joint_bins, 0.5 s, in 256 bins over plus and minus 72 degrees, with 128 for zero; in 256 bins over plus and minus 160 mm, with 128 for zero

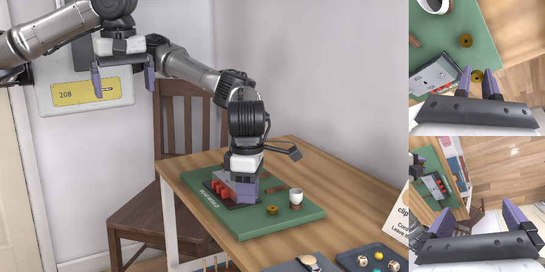R joints 100 2 -72 59 -90 111 -121, 592 24 324, 0 0 -100, 0 -100 0, 94. L joints 76 24 -66 53 68 -96 77, 693 249 79, 1 0 -100, 78 -62 0, 24. Torso joints 324. Camera 1488 -138 527, -89 33 -33, 36 93 -5

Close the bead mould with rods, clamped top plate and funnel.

128 128 128 128 128 128 128 255 116 146 137 171 129 118 195 37 128
